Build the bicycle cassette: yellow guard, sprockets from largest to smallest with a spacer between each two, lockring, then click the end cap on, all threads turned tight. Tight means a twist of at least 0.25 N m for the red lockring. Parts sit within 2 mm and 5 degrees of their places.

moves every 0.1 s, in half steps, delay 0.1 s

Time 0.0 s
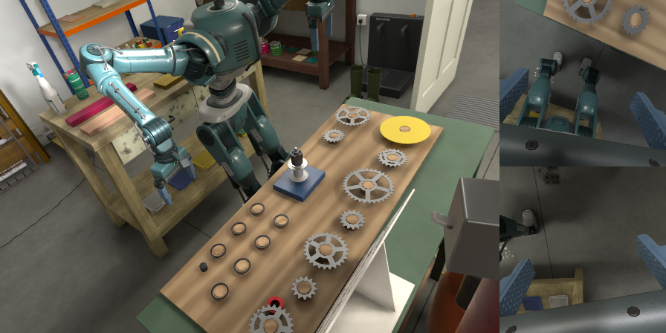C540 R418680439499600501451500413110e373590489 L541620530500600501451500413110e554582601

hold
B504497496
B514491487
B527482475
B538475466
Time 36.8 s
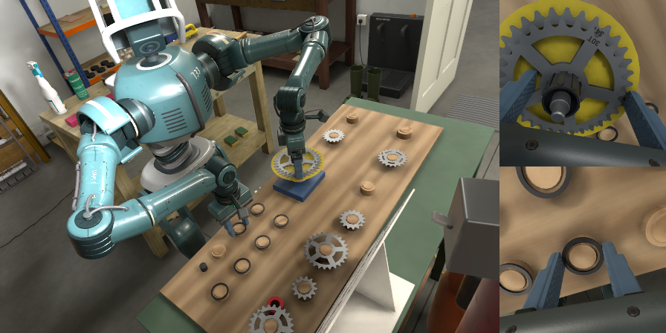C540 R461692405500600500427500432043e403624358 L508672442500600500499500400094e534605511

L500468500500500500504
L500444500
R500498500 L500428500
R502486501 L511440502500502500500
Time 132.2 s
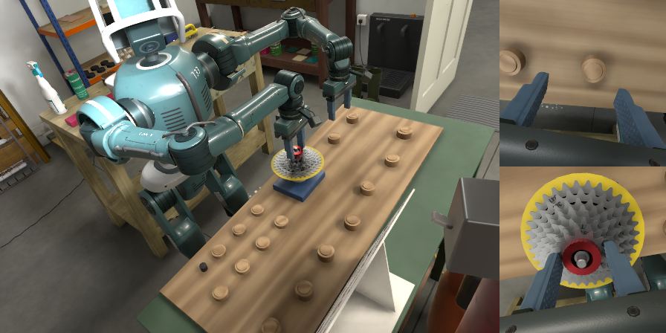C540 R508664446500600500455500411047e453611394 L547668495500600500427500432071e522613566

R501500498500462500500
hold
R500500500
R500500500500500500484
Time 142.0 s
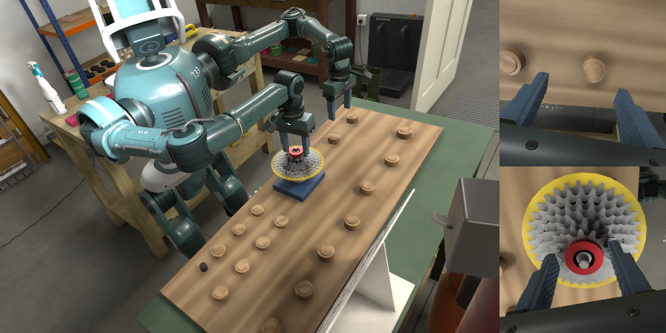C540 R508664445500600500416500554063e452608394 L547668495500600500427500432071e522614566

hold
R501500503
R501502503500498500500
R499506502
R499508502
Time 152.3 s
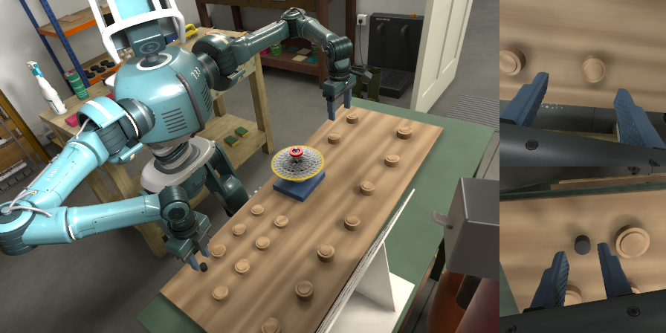C540 R438688377499600500549500587033e368615358 L547668495500600500427500432071e522614566

R500528500
R500520500
R500514500
R500508500
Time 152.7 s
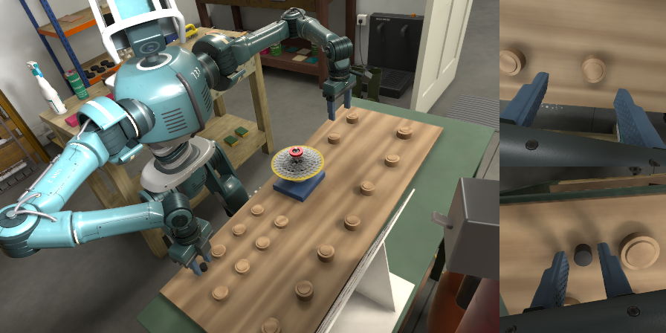C540 R438693377499600500549500587033e369617357 L548668495500600500427500432071e522614566

hold
hold
R500500500501500498477
hold
hold
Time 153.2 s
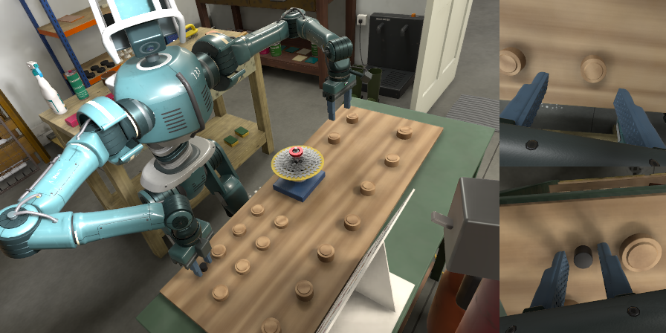C540 R438694377500600500549500587023e368617357 L547668495500600500427500432071e522614566

hold
hold
hold
R500498500
R503486502
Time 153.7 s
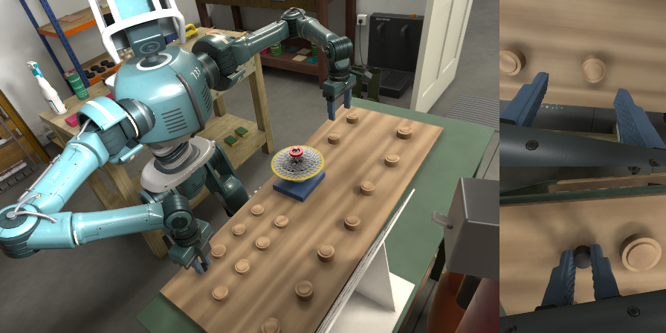C540 R438693377500600500549500587018e368617357 L547668495500600500427500432071e522614566

R509472508
R529458529
R548452548e565472490
R565454563
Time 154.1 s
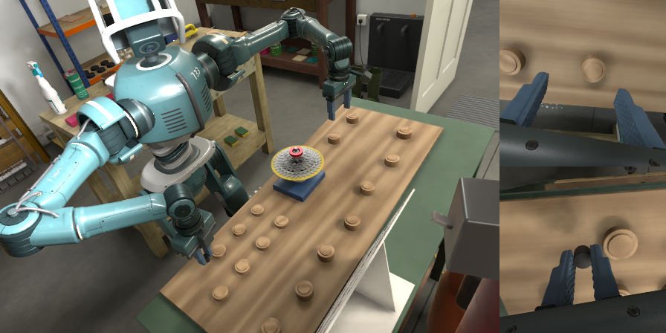C540 R444685383500600500550500587018e375613356 L547668495500600500427500432071e522614566

R572458570
R574460574
R574460574
R574460574
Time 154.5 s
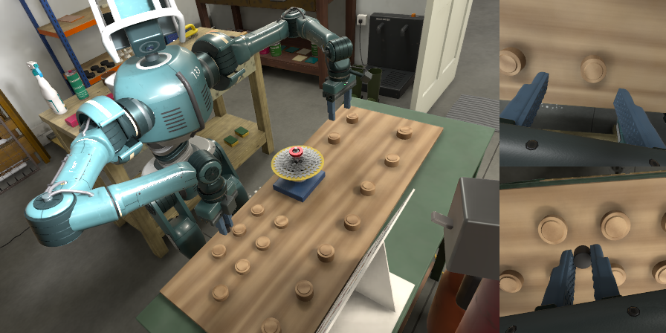C540 R460676399500600500550500587018e398608357 L547668495500600500427500432071e522613566

R574460574e602472529
R573460573e598470539
R574460574
R574460574
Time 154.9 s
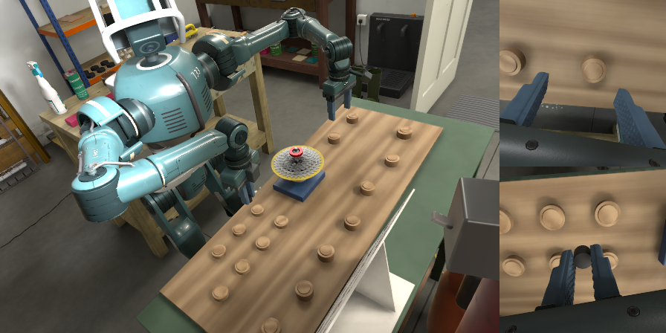C540 R476668415500600499550501587018e420603365 L547668496500600500427500432071e522614566

R574460571
R574462571
R574464574
R576466575502498501500
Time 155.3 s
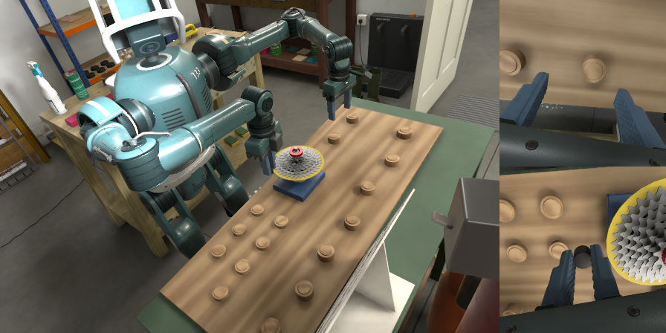C540 R492659430500600499550501587018e438599379 L547668495500600500427500432071e522614566

R575472572
R563484562
R548496548
R528506527
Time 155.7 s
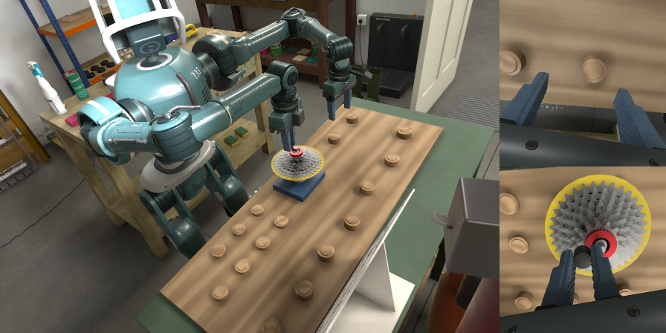C540 R506655444499600500549501587018e450598394 L548668496500600500427500432071e522614566

R513512510
R504510500
hold
R500500500
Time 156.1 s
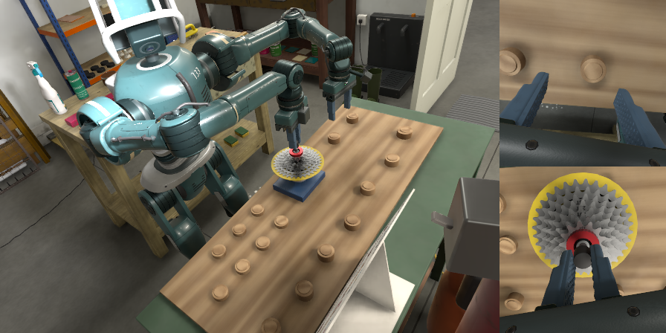C540 R508657445500600500549500587018e451600396 L547668495500600500427500432071e522614566

hold
R500500500
R500506500
R500512500
R500514500
R500514500
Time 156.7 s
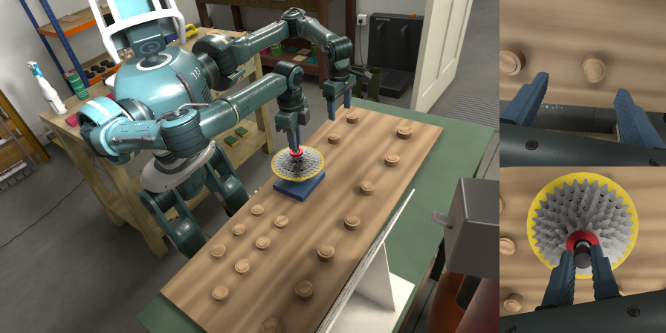C540 R508659445500600500549500587018e452600396 L547668495500600500427500432071e522614566

R500512500
R500510500
hold
hold
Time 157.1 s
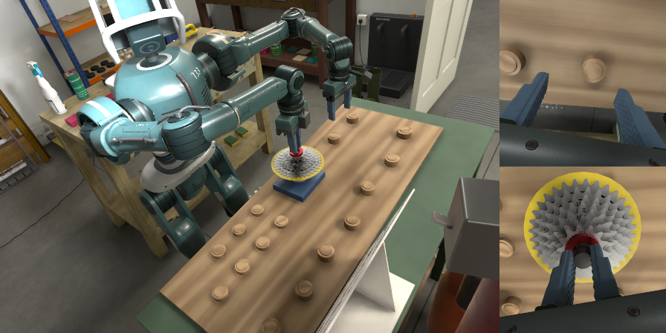C540 R508661446500600500549500587018e452601395 L547668495500600500427500432071e522614566

hold
R500506500
R500514500
R500522500
R500528500
R500528500
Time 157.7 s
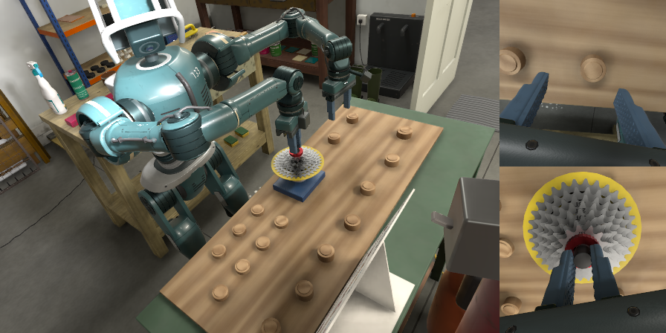C540 R508661446501600500549500587018e452602395 L547668496500600500427500432071e522614566

R500528500
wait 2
R500520500
R500510500
R500504500
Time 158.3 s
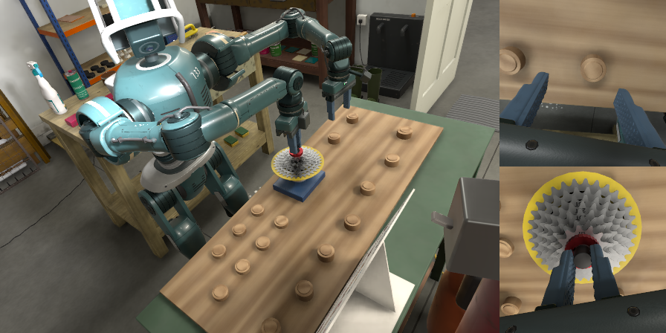C540 R508661446500600500549500587018e452602396 L547668496500600500427500432071e522614566

R500498500
R500496500
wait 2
R500498500
R500500500500500500510
R500500500500500500508
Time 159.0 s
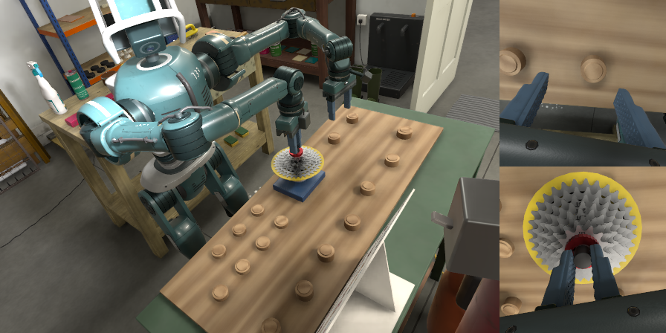C540 R508661446500600500549500587018e452601396 L548668495500600500427500432071e522614566

hold
hold
R500498500
R498486499
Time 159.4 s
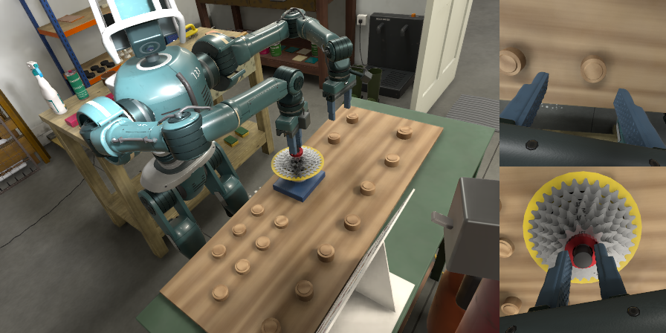C540 R508661445500600500549500587026e452601396 L548668495500600500427500432071e522614566

R495474497500500500540
R481466486500500500540
R465462474500500500540
R445458457500500500540
